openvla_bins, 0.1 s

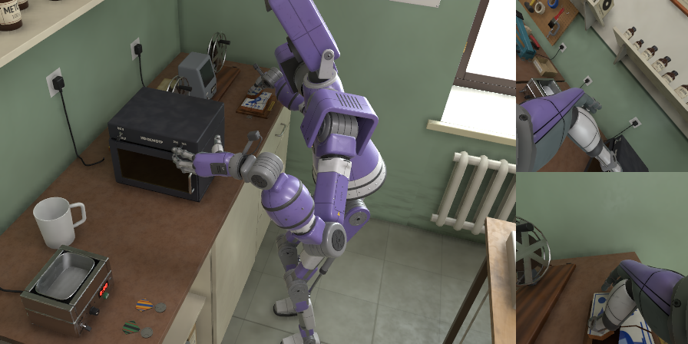R -14 -388 2289, -61 35 71, 49 -53 69, 36, tips 15 12 125, 15 82 126, 6 44 74, -10 40 66. L -159 -69 1311, -41 -45 79, 90 -33 29, 96, tips 15 12 123, 21 -106 124, 4 -106 125, -13 -107 122. Base. Camera 1205, 4 -77 -63

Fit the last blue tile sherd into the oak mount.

127 127 129 127 135 132 73 128 135 127 129 121 127 128 128 126 128 129 126 128 128 128 128 128 128 255 128 128 128 128 128 128 128 128 128 128 128 128 128 128 128
